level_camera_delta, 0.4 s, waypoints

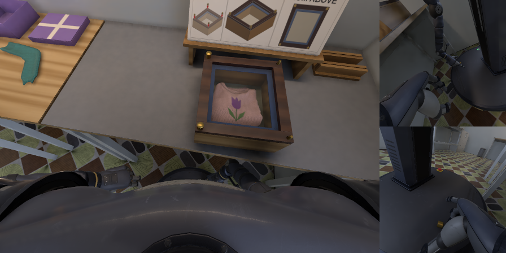R 133 948 14, 9 91 -41, -98 0 -21, 96, tips 39 -27 115, 24 127 113, 6 44 74, -10 40 66, -21 39 60. L -236 630 35, 0 100 0, -97 0 -26, 28, tips 15 -25 125, 23 -68 126, 6 -69 126, -10 -40 66, -21 -39 60. Base. Head 0 66. Camera 1227, 0 91 41, 100 0 0

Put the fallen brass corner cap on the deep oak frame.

R497508501500497500500t499499499i500501500m500500500r500500500l500500500 Lt500500500i500500500m500500500l499500499 B500500500 E501500
